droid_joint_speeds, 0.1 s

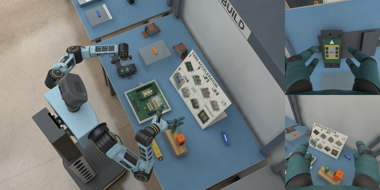R joints 17 47 43 144 -112 99 -86, 415 -352 1291, 92 11 -37, 20 -96 21, 112, tips 19 -66 131, 19 66 131, -19 66 131, -19 -66 131. L joints 55 35 -59 84 -119 95 108, 525 196 908, 0 -1 -100, 37 93 -1, 73, tips 19 45 131, 19 -45 131, -19 -46 131, -19 45 131. Torso joints 755. Base. Camera -85 -733 2907, 26 32 -91, 77 -64 -1

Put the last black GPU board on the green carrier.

[0.00, 0.00, 0.00, 0.00, 0.00, 0.00, 0.00, 0.00, 0.000, 0.000, 0.000, 0.000, 0.000, 0.000, 0.000, 0.000, 0.000, 0.000, 0.000, 0.000, -0.03, -0.13, -0.05, -0.20, -0.08, -0.11, 0.05, 0.34, 0.000, 0.000, 0.000, 0.000, 0.000, 0.000, 0.000, 0.000, 0.000, 0.000, 0.000, 0.000, 0.000, 0.000, 0.000, 0.00]
